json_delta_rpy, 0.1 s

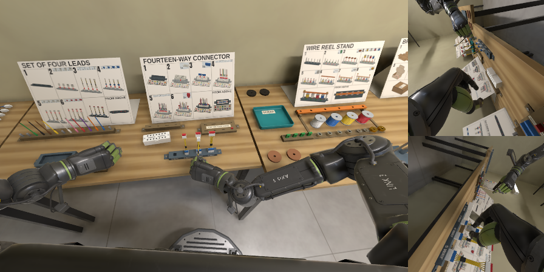R 400 42 867, 89 21 -40, -20 98 7, 1, tips 16 36 124, 17 58 125, 7 45 62, -10 43 56, -22 42 51. L 391 346 928, 87 8 -49, -11 99 -4, 12, tips 15 -28 124, 16 -66 126, 6 -43 74, -10 -41 66, -21 -39 60. Base. Head 3 53. Camera 96 6 1421, 60 3 -80, 5 -100 0

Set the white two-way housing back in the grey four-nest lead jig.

{"right": {"position": {"x": -2.2, "y": 18.4, "z": -1.5}, "rotation": {"roll": -0.3, "pitch": -0.8, "yaw": 0.0}, "grip": 0.00}}
